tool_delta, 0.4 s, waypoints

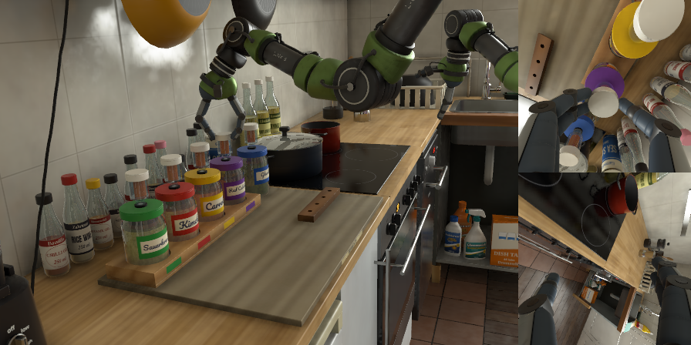R 502 231 1513, -24 65 72, -21 -76 62, 126, tips 0 -75 146, 12 74 147, -12 74 147. L -104 251 1209, 2 100 0, -100 2 3, 36, tips 0 27 145, 12 -26 146, -12 -26 146. Base. Camera 460, -2 28 96, 100 6 0

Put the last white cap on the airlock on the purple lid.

R501500499i500500500m500500500 L510494480500501500520t500512501i500489501m500489501 B500500500
